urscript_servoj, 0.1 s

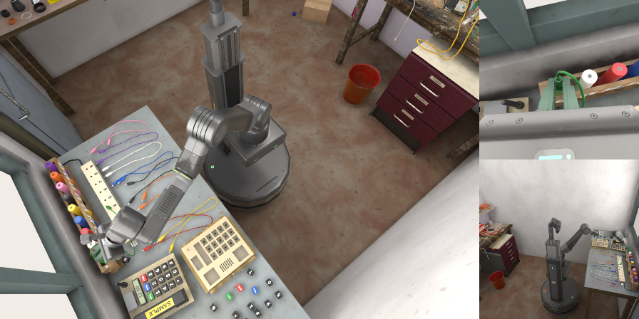R joints 67 51 47 -31 46 46, 236 -786 148, -11 -70 -71, -99 15 1, 10. Torso joints 281. Base. Camera 617 -469 1155, -34 23 -91, 60 80 -2
servoj([1.1766, 0.8847, 0.8240, -0.5462, 0.8017, 0.8036])
rq_move(231)
set_torso([0.281])
set_base([0.000, 0.000, 0.0000])

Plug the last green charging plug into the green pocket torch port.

servoj([1.1761, 0.8820, 0.8265, -0.5462, 0.8025, 0.8036])
rq_move(206)
